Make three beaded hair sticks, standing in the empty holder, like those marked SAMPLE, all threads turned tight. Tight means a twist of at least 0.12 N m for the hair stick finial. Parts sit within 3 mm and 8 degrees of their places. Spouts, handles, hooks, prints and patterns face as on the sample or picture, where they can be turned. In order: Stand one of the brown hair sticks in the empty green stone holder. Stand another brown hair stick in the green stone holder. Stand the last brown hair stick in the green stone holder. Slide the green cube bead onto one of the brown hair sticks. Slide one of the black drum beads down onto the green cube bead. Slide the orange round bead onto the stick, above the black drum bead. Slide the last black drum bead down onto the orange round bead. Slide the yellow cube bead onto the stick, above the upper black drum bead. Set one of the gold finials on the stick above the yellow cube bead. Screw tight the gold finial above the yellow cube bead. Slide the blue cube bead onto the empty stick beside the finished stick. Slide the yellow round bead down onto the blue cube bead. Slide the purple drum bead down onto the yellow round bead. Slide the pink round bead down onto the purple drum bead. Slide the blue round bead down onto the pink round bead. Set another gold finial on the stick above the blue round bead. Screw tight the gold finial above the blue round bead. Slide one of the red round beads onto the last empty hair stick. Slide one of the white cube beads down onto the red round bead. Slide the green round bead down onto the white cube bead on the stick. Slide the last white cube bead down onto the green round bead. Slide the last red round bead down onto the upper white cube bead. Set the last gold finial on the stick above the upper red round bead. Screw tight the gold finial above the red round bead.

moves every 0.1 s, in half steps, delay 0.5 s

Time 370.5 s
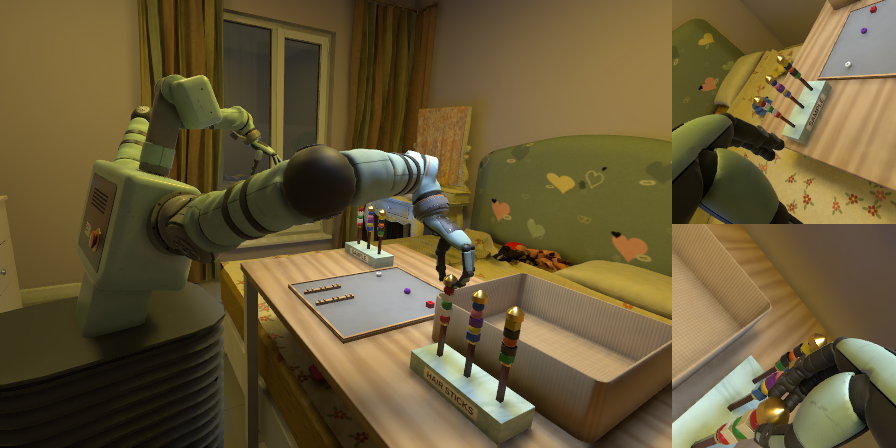C514 R555561398500600500555500416020t511523604i518556606m503555605e495516358 L441536564500600500400500496080t513510603i518411604m503410605e346497546

Rm500502500
Rt501498500
Ri499500500
Rt501499500
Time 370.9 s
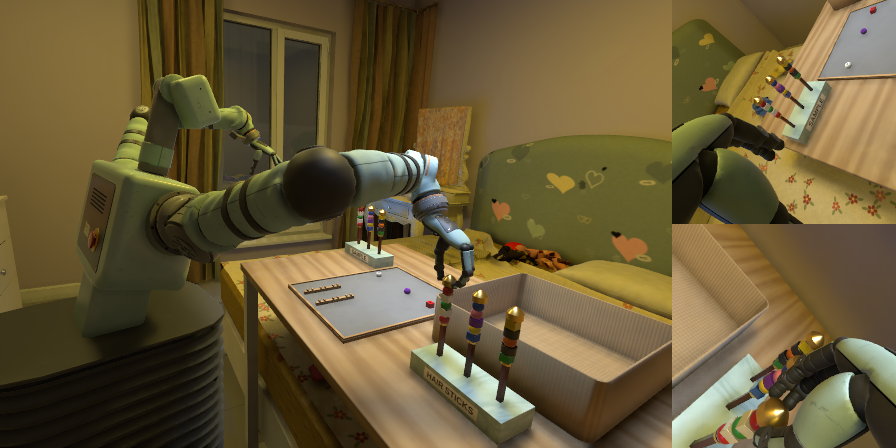C514 R554561398500600500554500416025t511521604i518558606m503558605e495517359 L440535564500600500400500496080t513510603i518411604m503410605e346497546

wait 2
R496498498500454500500e467468482
R496498498500406500500
R495494496502388501500
R495494496502386501500
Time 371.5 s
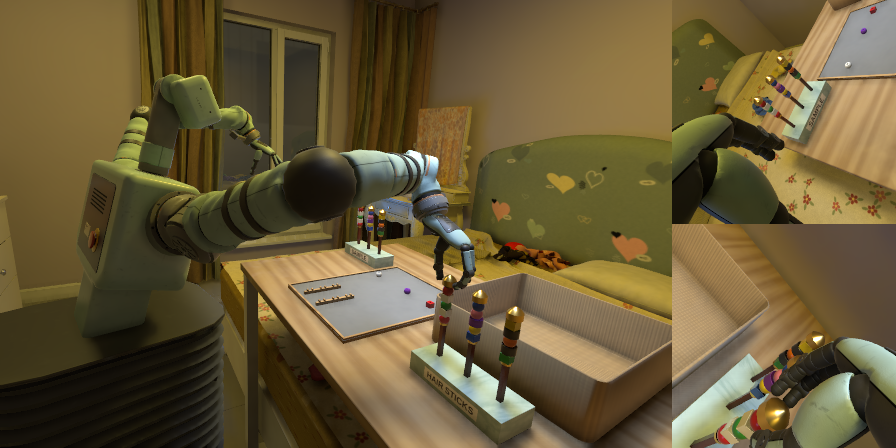C514 R554561398500600500554500416030t512518604i518561606m503561605e495517359 L440535564500600500400500496080t513510603i518411604m503410605e346497546

R496496498503384499500
R498498499503386499500e463520465
R501498498503386499500
R499496497503388499500
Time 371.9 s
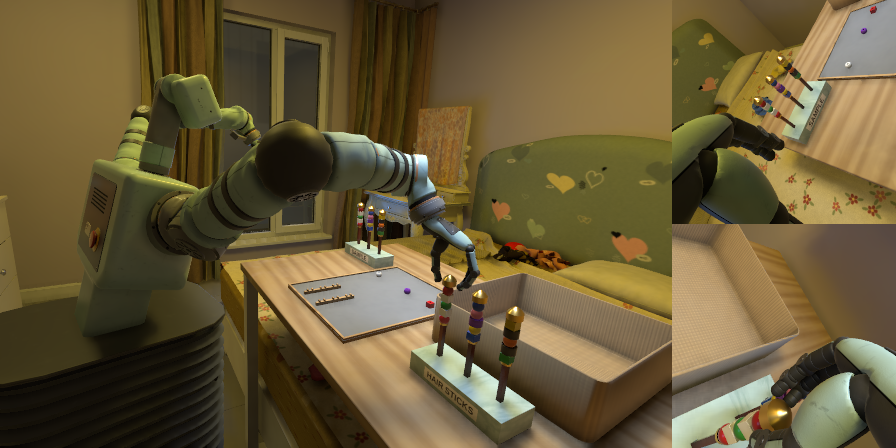C514 R554561398499600500585501448030t513518604i517561606m503561605e487509355 L440535564500600500400500496080t513510603i518411604m503410605e346496546

R498496499501388498500
R497496501501394498500t500503500i500497500m500498500
R497496501503432499500t500505500i500494500m500496500
R497496501i500494500
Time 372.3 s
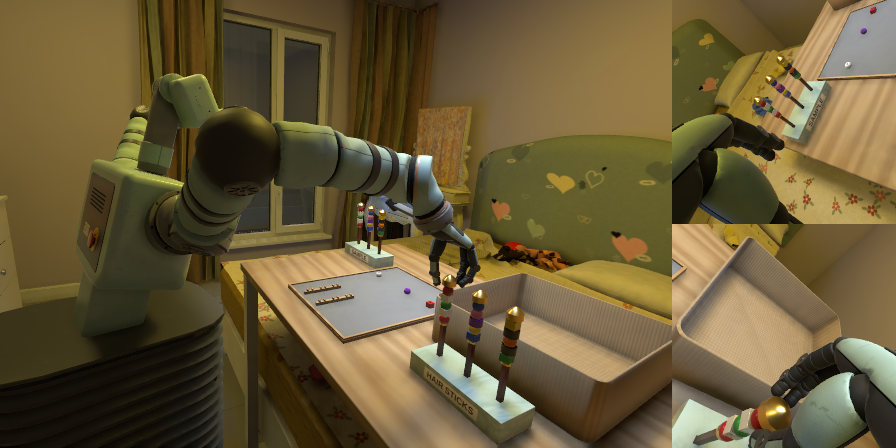C514 R554561398499600499595502531030t513518604i517561606m503561605e474507347 L440536564500600500400500496080t513510603i518411604m503410605e346496546

Rt500504500i500494500m500496500
R496494500498500499500t500499500i500499499m500496500
Rm500496500
Rt500503499i500496499m500501500
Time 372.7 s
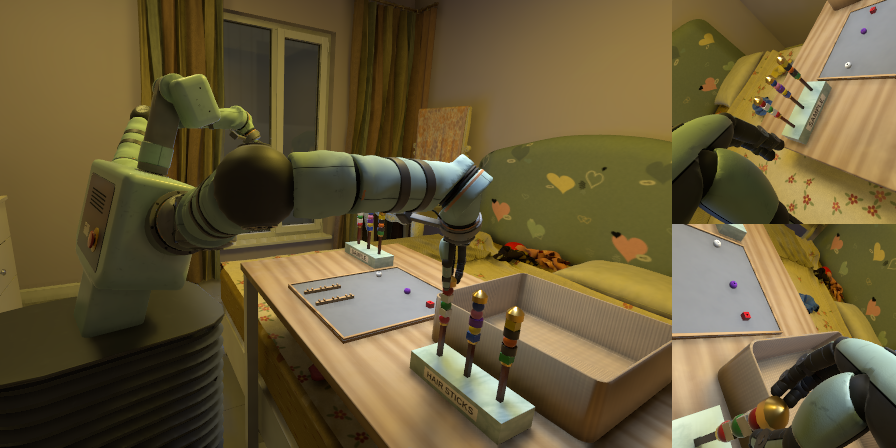C514 R554561398500600500545500589028t513519604i517559606m503560605e479516345 L440535564500600500400500496080t513510603i518411604m503410605e346496546

Rt501509498i500493499m500501500
R498496499500508500500m500500499
R498498499500548500500
R498498499499590502500i500493499e465474490
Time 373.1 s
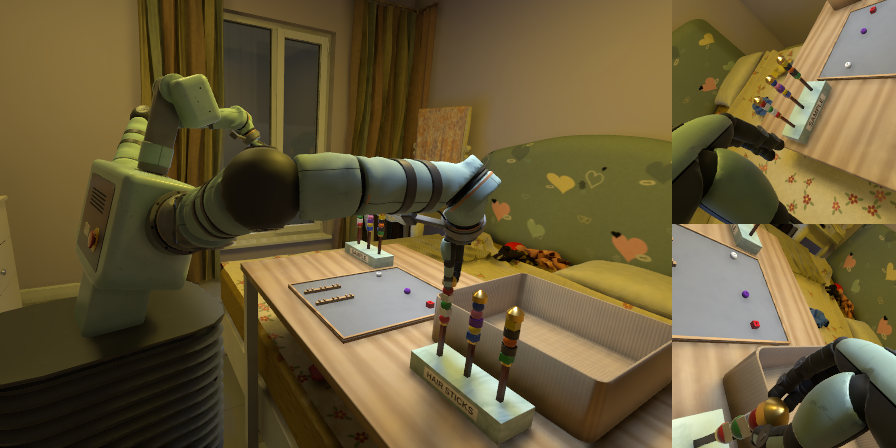C514 R554561398500600500541500591022t513521605i518555605m503555605e480517346 L440535564500600500400500496080t513510603i518411604m503410605e346496546

R496496498498608499500t501508498i499493498
R497498501499612497500t502509498i499492498
R499498502501612498500t502510498i499492497m500499500e507462528
R499498502500612500500
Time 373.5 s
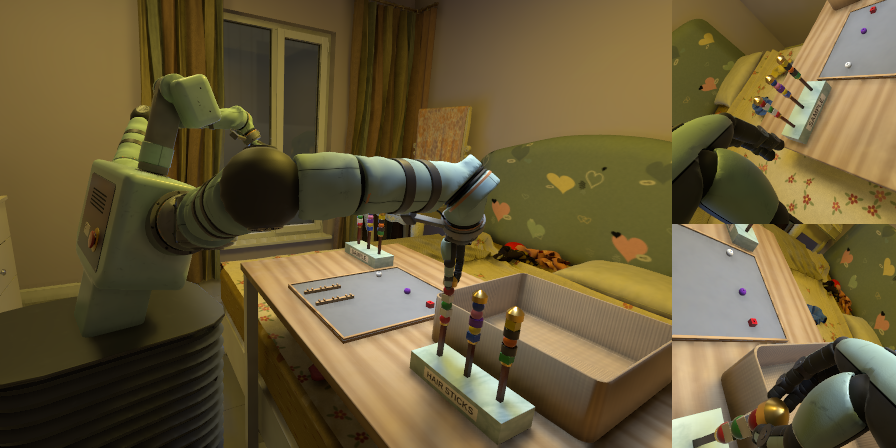C514 R554561398499600500548500588020t512522604i518554605m503555604e480517346 L440536564500600500400500496080t513510603i518411604m503410605e346496546

R500498500498614499500t503511498
R501496498499614497500
R499496497499612497500
R497498496498604499500t503508498i500493498
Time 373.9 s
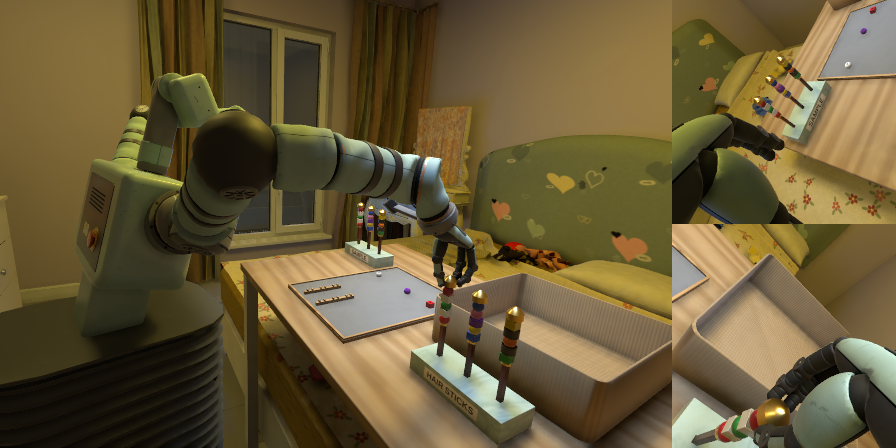C514 R554561398499600500597501526019t512522604i518553606m503555604e473508346 L440535564500600500400500496080t513510603i518411604m503410605e346496546

R497498496498566499500t501503499i500497499
Rt500499500i500501500m500501500
Rt500499500
Rt500498500i500502500m500502500
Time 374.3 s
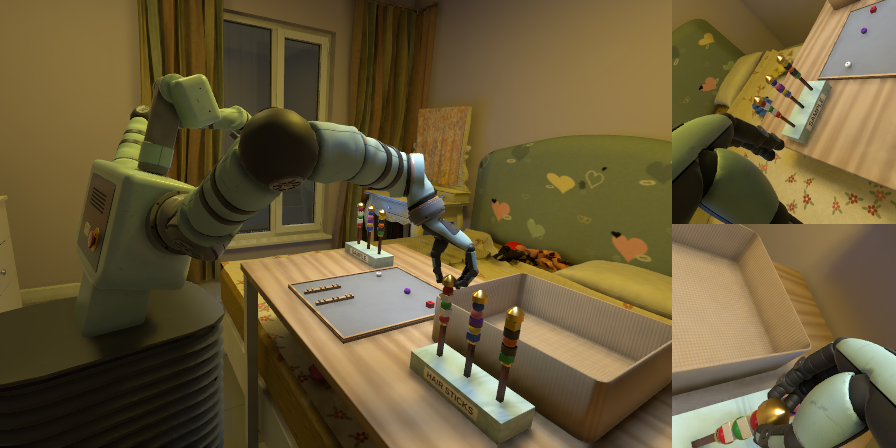C514 R554561398500600500583501444019t512523604i518554605m503555605e483506354 L440536564500600500400500496080t513510603i518411604m503410605e346496546

Rt500498500i500502500m500503500
Rt500496500i500504500m500504500
Rt500497500i500505500
Rt501498500m500502500
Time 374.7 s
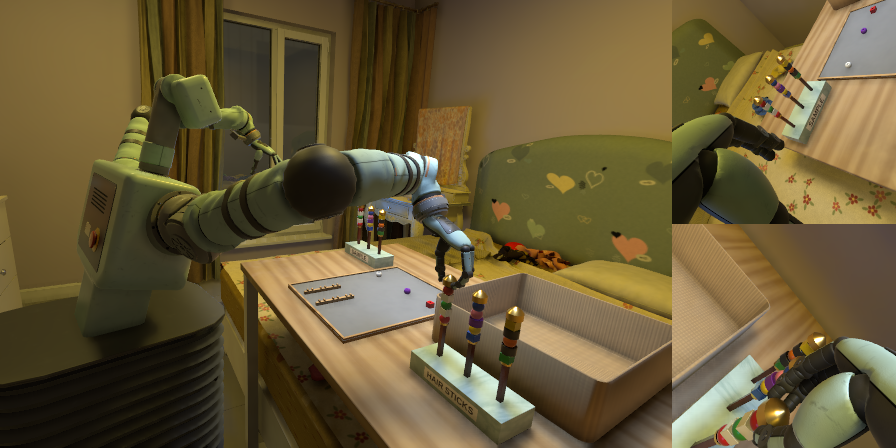C514 R554561398500600500555500416021t512521604i518555605m503555605e495516359 L440536564500600500400500496080t513510603i518411604m503410605e346496546

hold
Rm500501501
hold
hold
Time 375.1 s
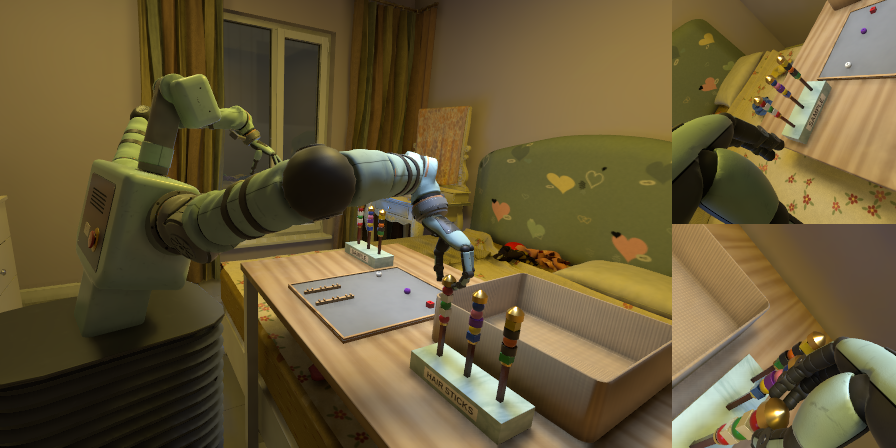C514 R554561398500600500555500416027t512519604i518558605m503559605e495516359 L440536564500600500400500496080t513510603i518411604m503410605e346496546

R496496498502458501500e467468485
R496496498502414501500
R496494498503396499500
R496494498503390499500
R496496498502386501500
R498496499502386501500
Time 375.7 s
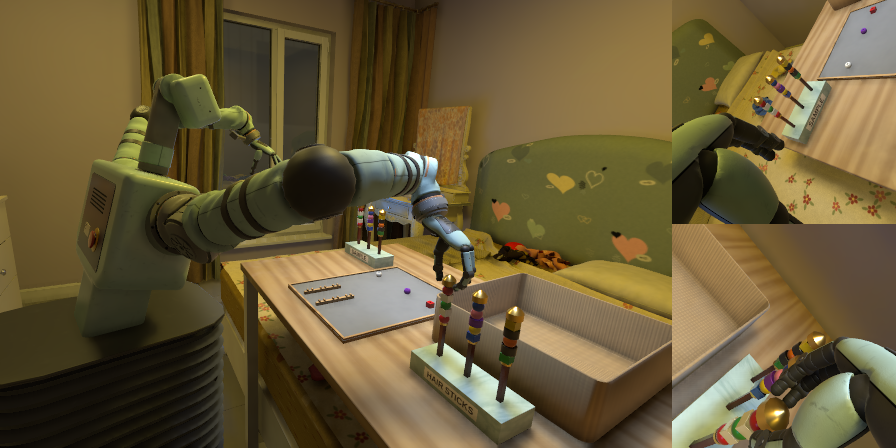C514 R554561398500600500555500416031t512517604i518561605m503561605e495516359 L440535564500600500400500496080t513510603i518411604m503410605e346496546

R500496500503386499500e484538468
R500496500503388499500
R500496500503388499500
R498494499503388499500t500502500i500498500m500498500
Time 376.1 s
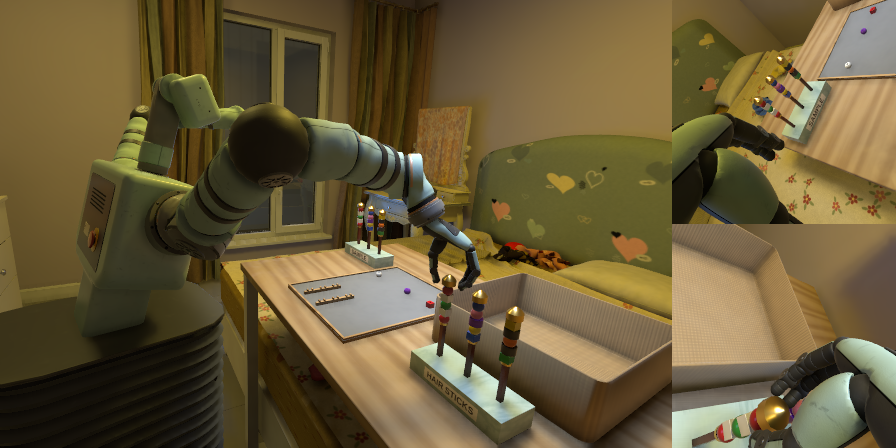C514 R554561398499600500597501474031t512517604i518561605m503561606e479505352 L440535564500600500400500496080t513510603i518411604m503410605e346496546

R497494501504424497500t500505500i500495500m500494500
R496494503501470498500i500495500
Rt500505500i500495500m500494500
R496496500t500504500i500495500
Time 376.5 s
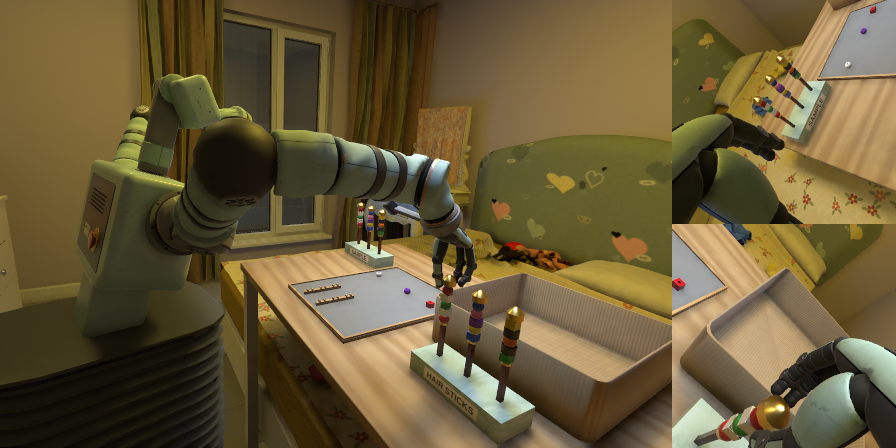C514 R554562398499600500583501556031t512517604i518561605m503561606e474511345 L440536564500600500400500496080t513510603i518411604m503410605e346497547

Rt500501500i499498500m500499500
Rt501505499i499496499m501499499
Rt501510497i499494497m501498498
R498496499500504500500t501511497
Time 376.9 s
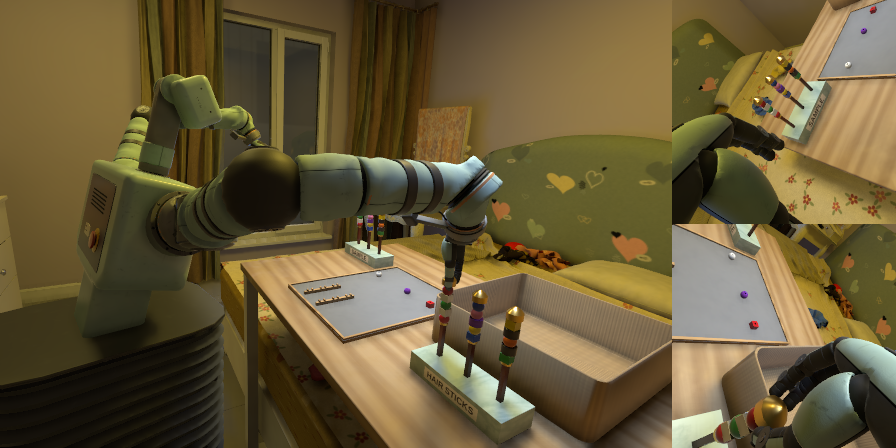C514 R554561398500600501540500592023t513521604i518557605m503556606e480517346 L441536564500600500400500496080t513510603i518411604m503410605e346496547

R498496499500540500500t501511497i500492498m500496499
R498498499500584500500
R496496498498606499500e465460499
R496496500498612499500
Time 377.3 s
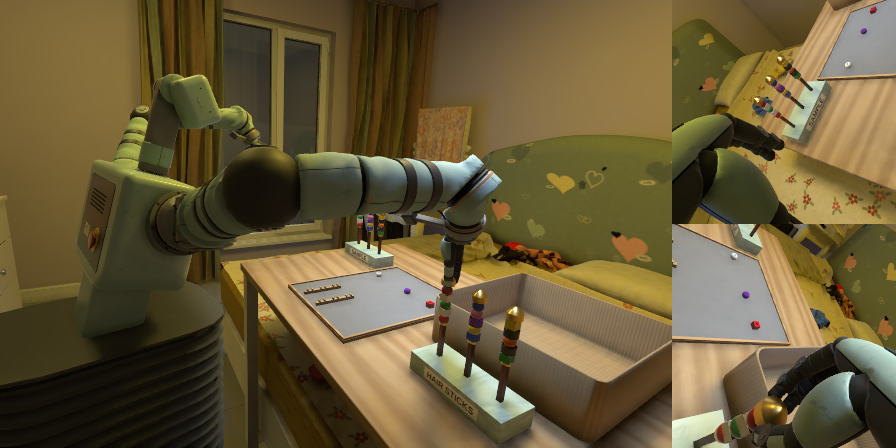C514 R554561398500600500540500591020t513522605i518555606m503554605e480517346 L440535564500600500400500496080t513510603i518411604m503410605e346496546

R499498502500612500500
R500498500500612500500
R500496500499614497500e547492536
R498496499499614497500
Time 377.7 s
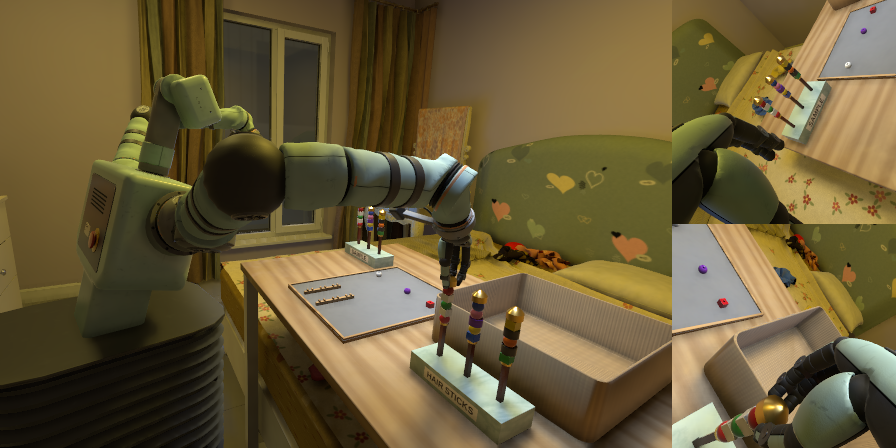C514 R554561398499600500575501567018t512523604i518555605m504554605e476514345 L440535564500600500400500496080t513510603i518411604m503410605e346496546

R499496497500612500500
R497496496500608500500t502510498i499493498
R497498496498576499500t501504499i500497499m500498499
R497498496497530501500t500499500i500501500m500501500
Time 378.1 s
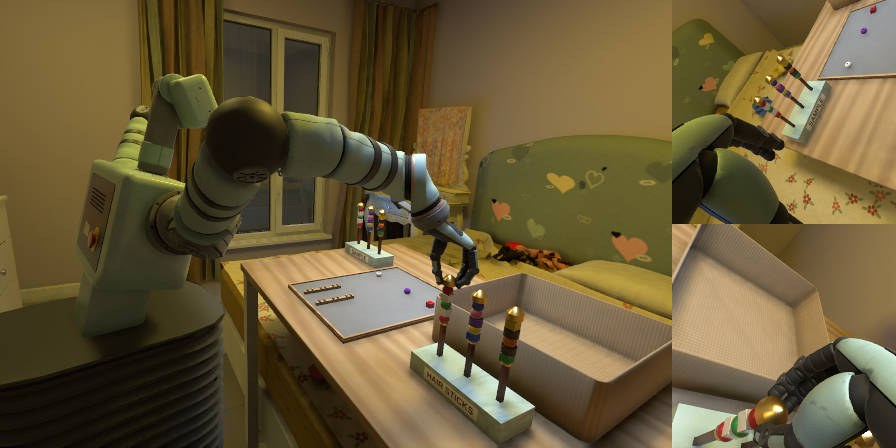C514 R554561398498600500599502488018t512523604i518555605m504553605e475504350 L440536564500600500400500496080t513510603i518411604m503410605e346496546

R495496496
Rt500499500i500502500m500502500
Rt500498500i500502500m500503500
Rt500496500i500504500m500504500
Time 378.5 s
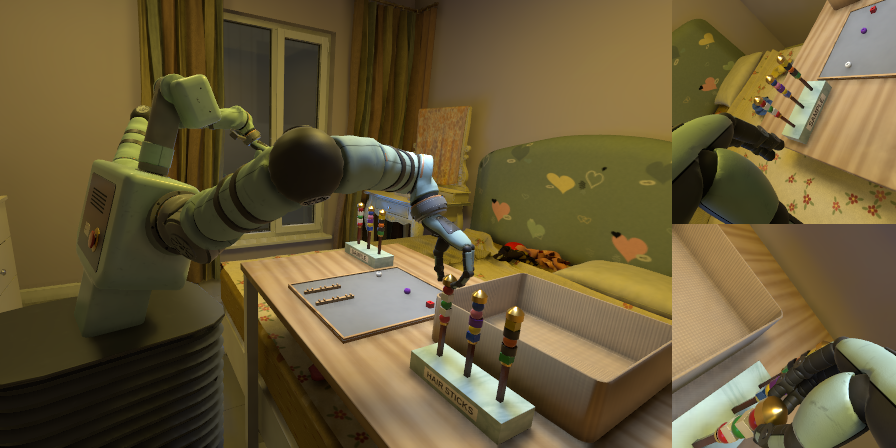C514 R554561398500600501560501420019t512523604i518555605m504553605e491511358 L440536564500600500400500496080t513510603i518411604m503410605e346496546

Rt501496500i500504500m500506500
Rt501498500m500504500
hold
hold
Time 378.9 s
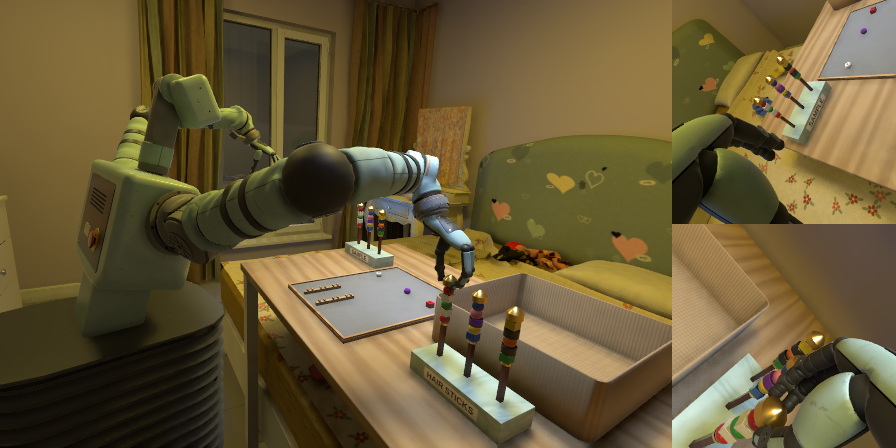C514 R554561398500600500554501416022t512521604i518557605m503555605e494515359 L440535564500600500400500496080t513510603i518411604m503410605e346496546

hold
R496498500501460498500e468464489
R496498500501418498500
R495494497501398498500
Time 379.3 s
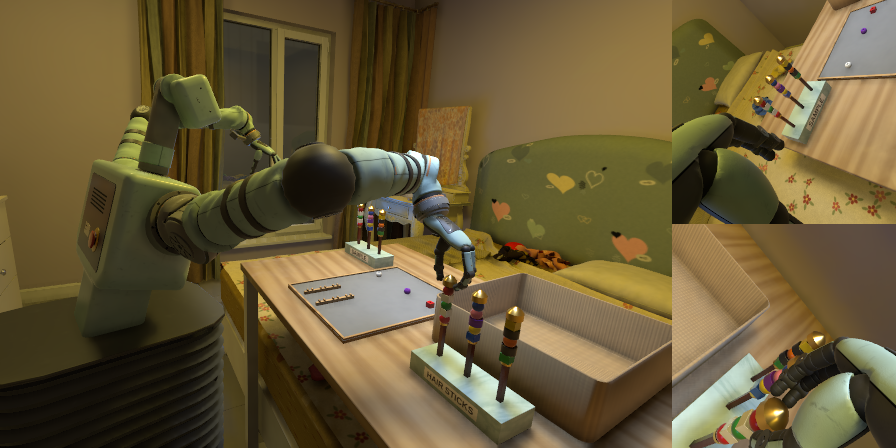C514 R554561398499600500554501416031t512518604i518561605m503561605e495515359 L440536564500600500400500496080t513510603i518411604m503410605e346496546

R496494498500390500500e430476460
R498496499500386500500
R498498499502386501500
R499498497502386501500
R501496498503386499500
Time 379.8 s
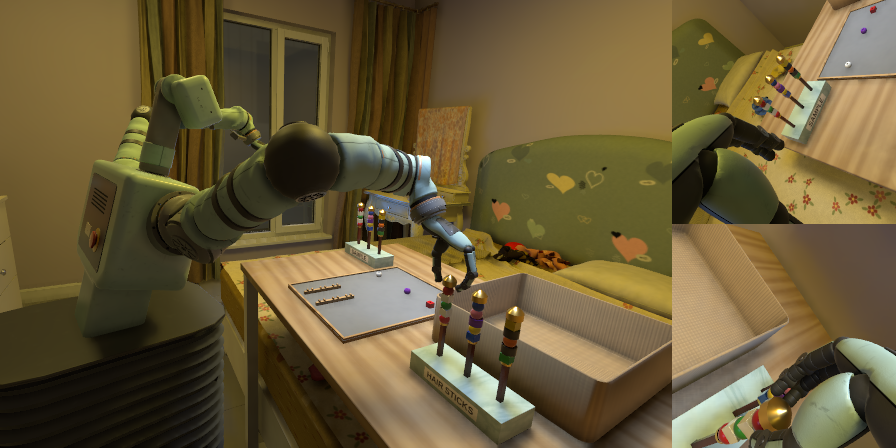C514 R554562398500600500577500436031t512518604i518561605m503561605e487508356 L441536564500600500400500496080t513510603i518411604m503410605e346496546

R500494500503388499500
R497496501501388498500t500502500i499498500m500498500
R497496501501420498500t500506500i499494500m500495500
R497494501501466498500m500495500
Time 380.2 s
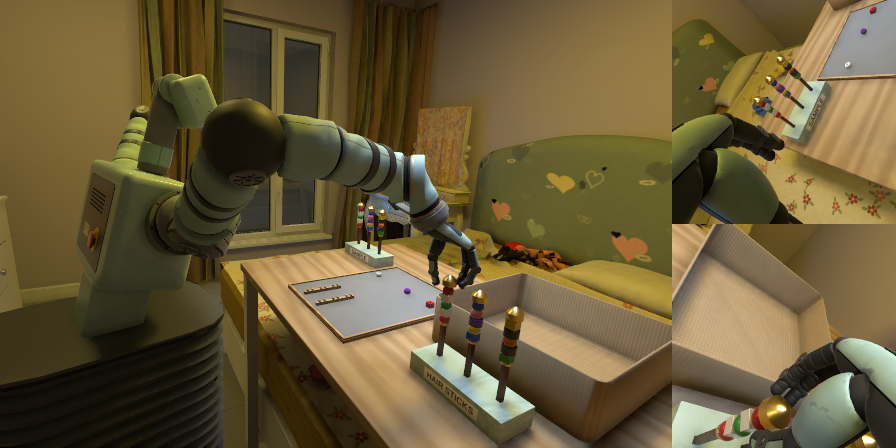C514 R554562398499600499599501515031t512518604i518561605m503561605e474505348 L440535564500600500400500496080t513510603i518411604m503410605e346496546

Rt500505500i500494500m500495500
Rt500499500i500499500
R497496501500500500500t501504499i500496499m500499499
Rt501508498i500494498m500499499
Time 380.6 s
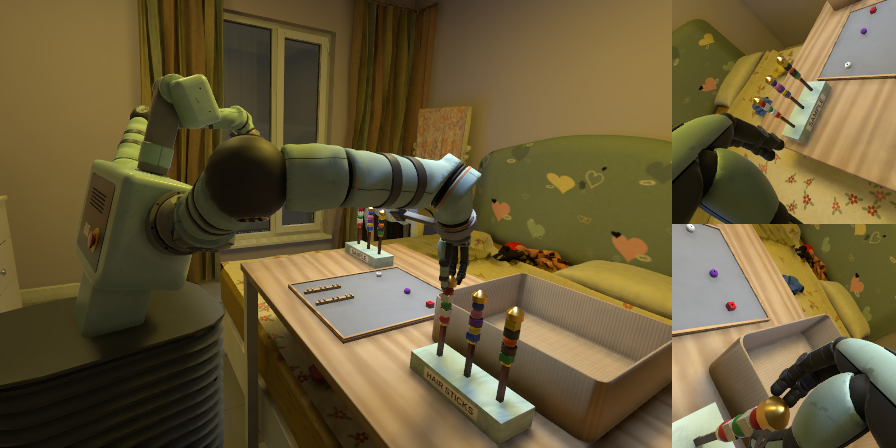C514 R554562398500600500553501585030t512518604i518561605m503561605e478515345 L440535564500600500400500496080t513510603i518411604m503410605e346496546

Rt501510498m500498499
R496496498500502500500t501510497i500493498m500497499
R496496498500534500500t501510498e486494493
R498498499498582499500
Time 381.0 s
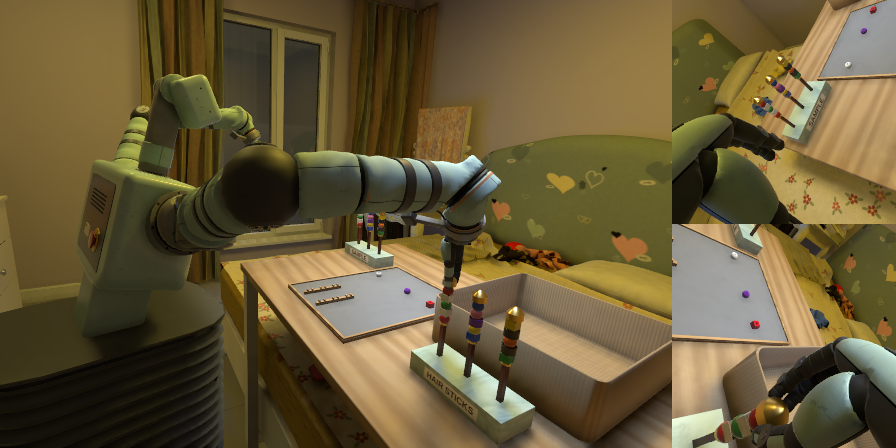C514 R554561398500600500540500592021t512521605i518556606m503555606e480516346 L440535564500600500400500496080t513510603i518411604m503410605e346496546

R496496498498606499500t501510498i499492498m500497499e463460498
R496496500501612498500
R499498502501612498500t502510497
R499496502501612498500e524470533
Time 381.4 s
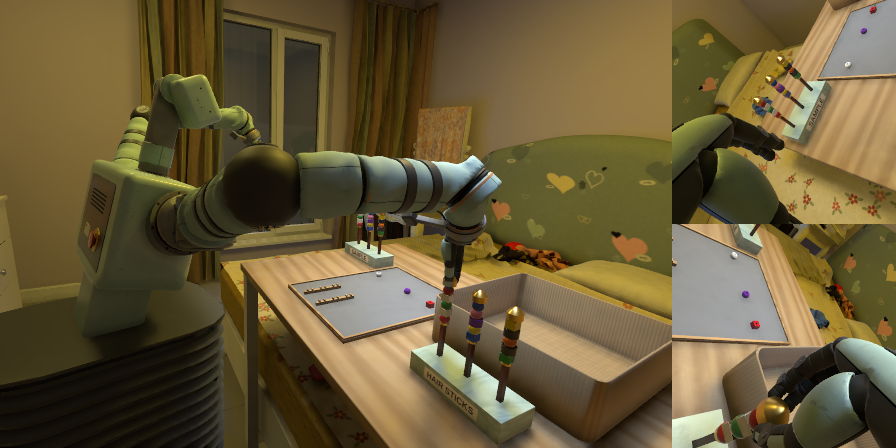C514 R554561398500600500540500591019t513523604i518555605m503555605e480516346 L440536564500600500400500496080t513510603i518411604m503410605e346496546

R500496500501614498500
R501496498501614498500
R499496497501614498500
R496496498500610500500i500493498
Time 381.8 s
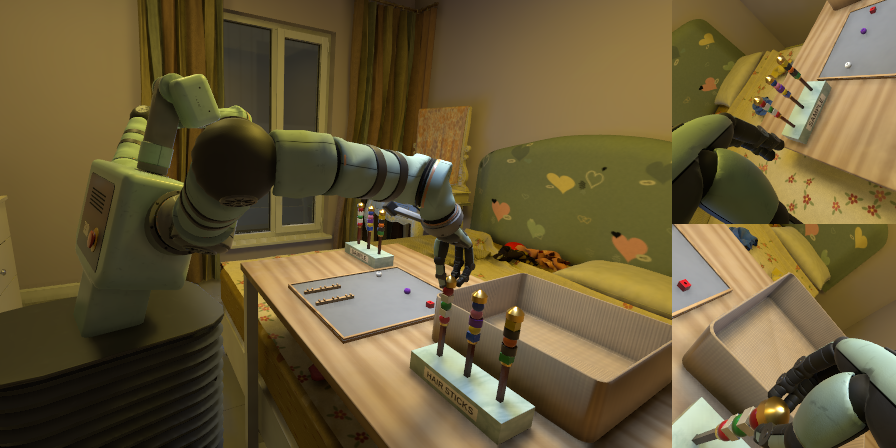C514 R554561398500600499591501542019t512523604i518555605m503554605e473508346 L440535564500600500400500496080t513510603i518411604m503410605e346496546

R497496496498578499500t501505499i500497499m500499500
R498498495498534499500t500499500i499500500m500501500
Ri500501500
Rt500498500i500502500m500502500
